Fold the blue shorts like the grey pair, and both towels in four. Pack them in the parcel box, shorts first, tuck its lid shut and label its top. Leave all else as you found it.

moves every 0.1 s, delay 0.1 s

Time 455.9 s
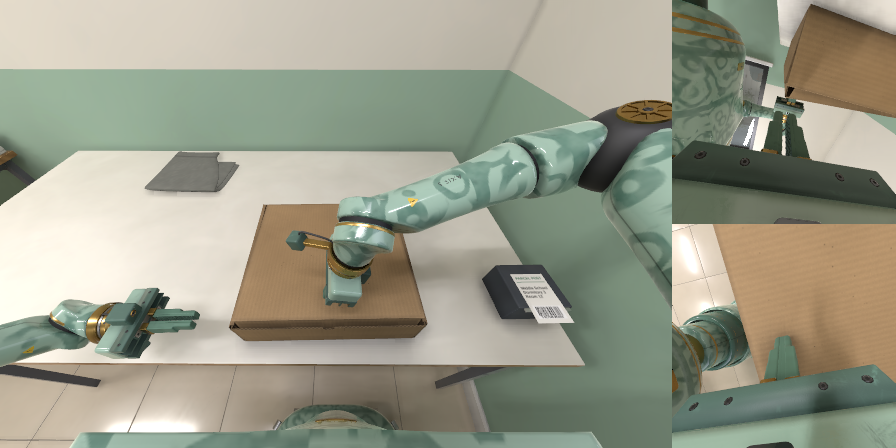C549 R494609297475597500499500600000e577533305 L433607285600500503497503600007e362554237 E500549

R500506499
R500505499
R500505499
hold
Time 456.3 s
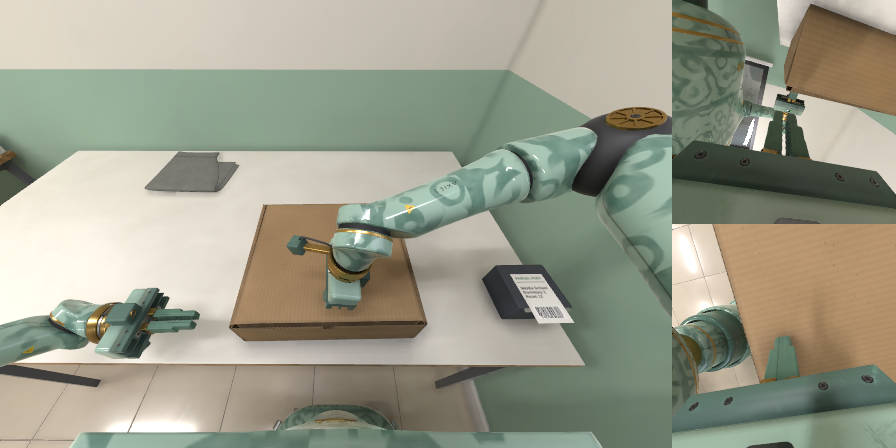C549 R494611297475597500499500600000e576534305 L433607285600500503497503600007e362554237 E500549

hold
R500500500
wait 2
R500502500
R500504500
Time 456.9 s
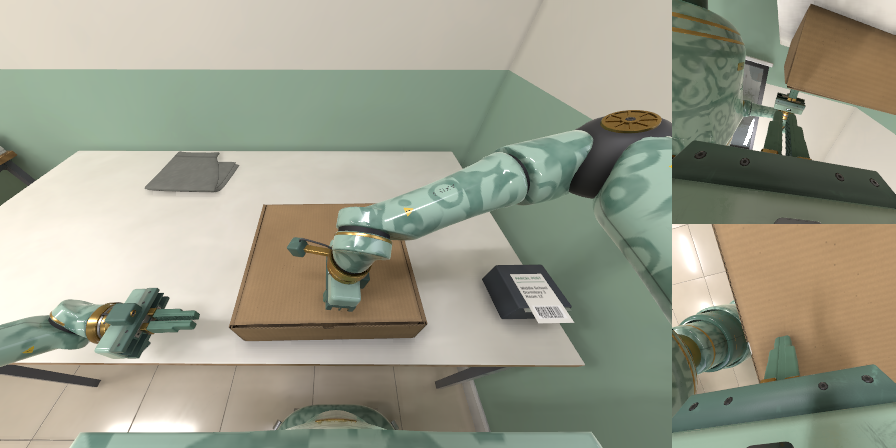C549 R494612296475597500499500600000e576535305 L433607285600500503497503600007e362554237 E500549

R500505500
R500505500
hold
hold
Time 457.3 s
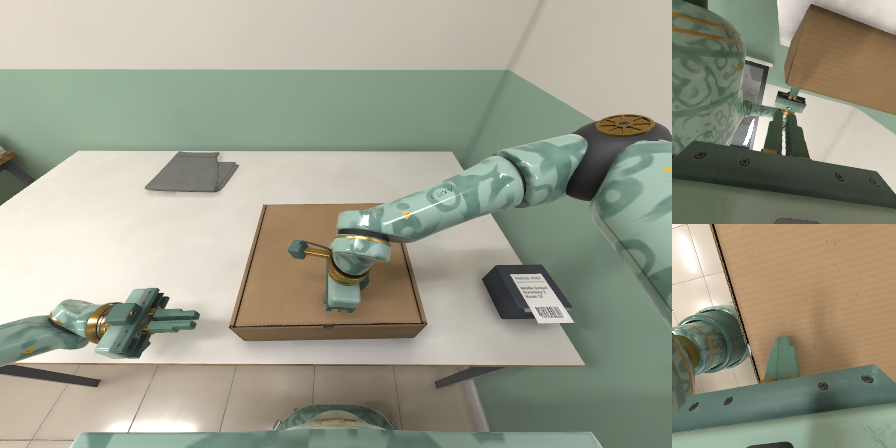C549 R494614297475597500499500600000e576536305 L433607285600500503497503600007e362554237 E500549

hold
R501502500
R501503500
hold
R500501500
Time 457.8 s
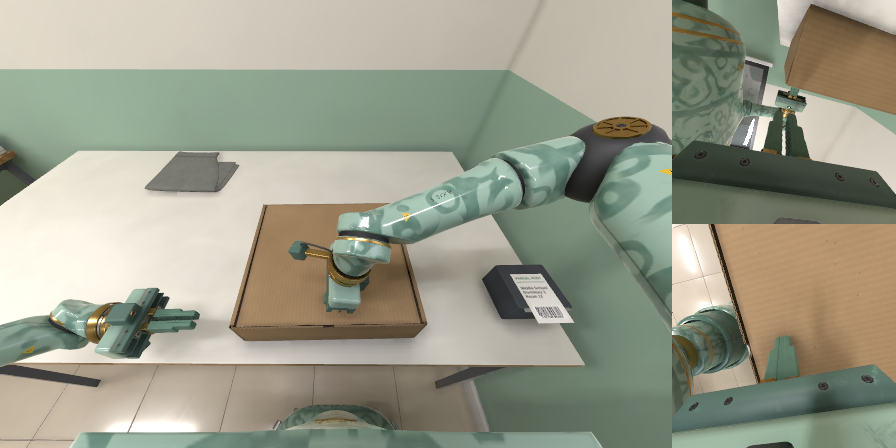C549 R494615297475597500499500600000e576537305 L433607285600500503497503600007e362554237 E500549

hold
hold
R501496499
R502492499
R503488499
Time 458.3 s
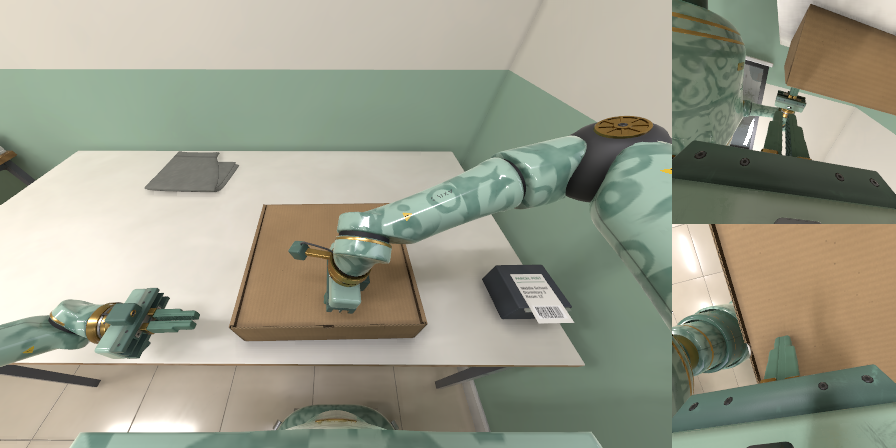C549 R494614296475597500499500600000e576537305 L433607285600500503497503600007e362554237 E500549

R504486498500499500510
R506484498500499500509
R508482498500500500504
R513479497
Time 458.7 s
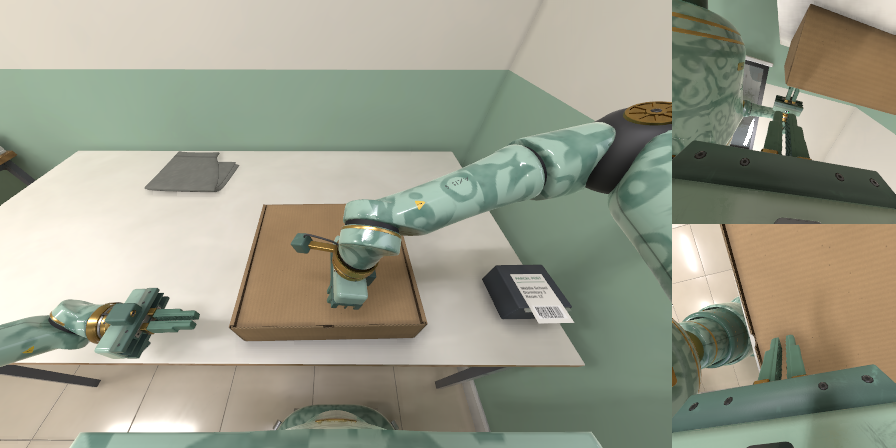C549 R496609296475597500498500600008e578533304 L433607285600500503497503600007e362554237 E500549

R517477496500500500510
R520475496
R521476497
R513485498
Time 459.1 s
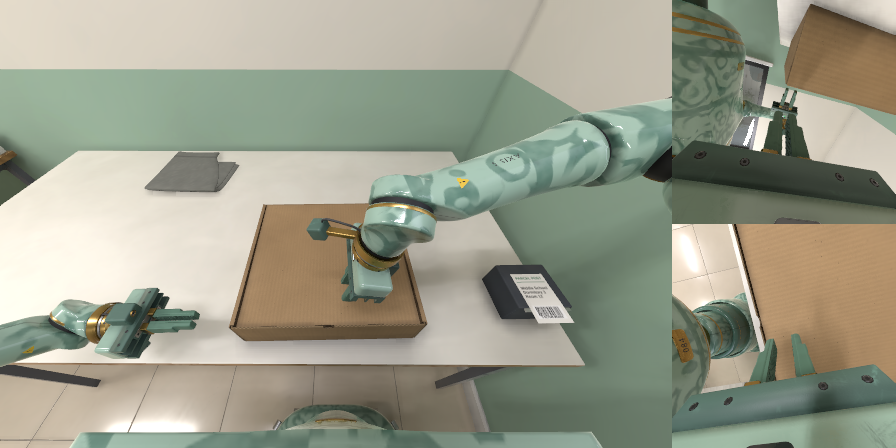C549 R504598294475597500499500600022e587526301 L433607285600500503497503600007e362554237 E500549

R504495499
hold
hold
B499500500
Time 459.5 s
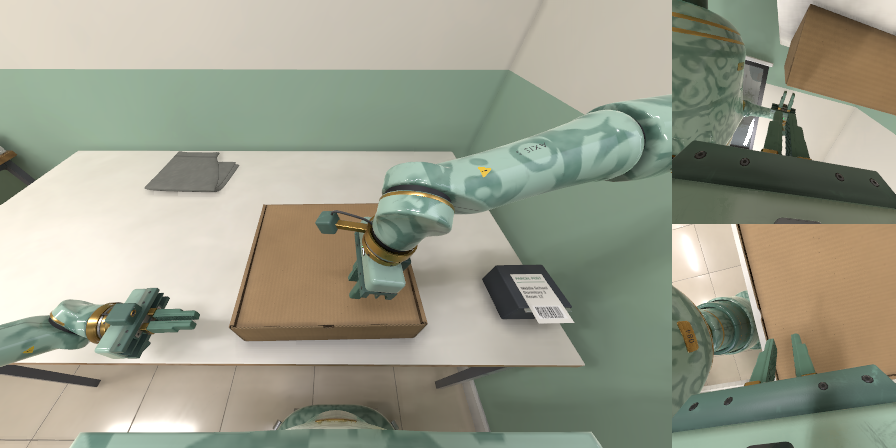C549 R507595294475597500498500600022e591524299 L433607285600500503497503600007e362554237 E500549

B493500500
B482502500
L500499498500500500500 B469504500
B457505499
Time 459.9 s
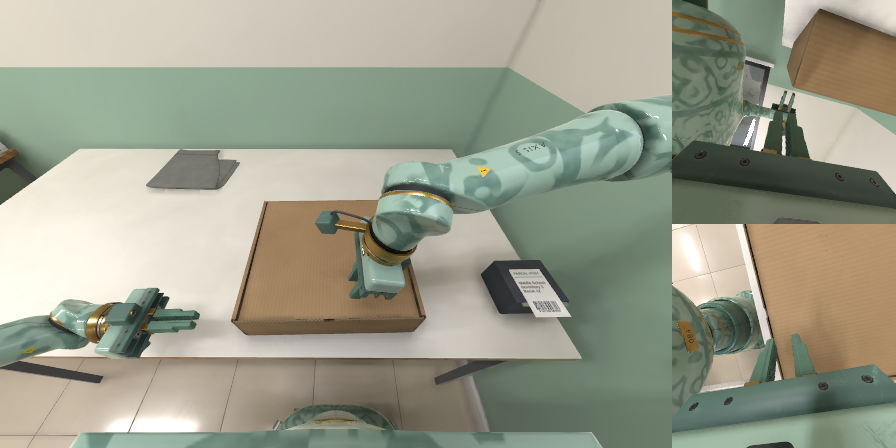C549 R506595294475597499498500600022e590524300 L433607285600500503497503600007e362554238 E500549

B448505499
R501499498 B443506499
B439507500
B439507500
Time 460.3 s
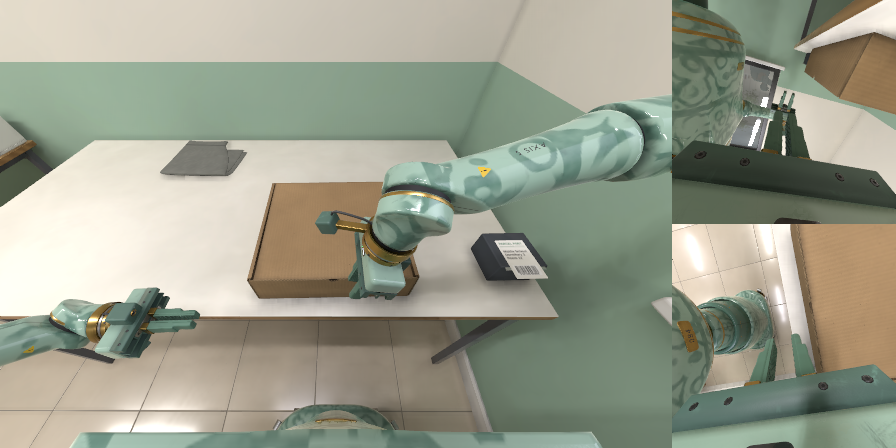C549 R507595294475597500498500600022e590524299 L433607286600500503497503600007e362554237 E500549

B441506499
B447506499
B457505500
B468503500
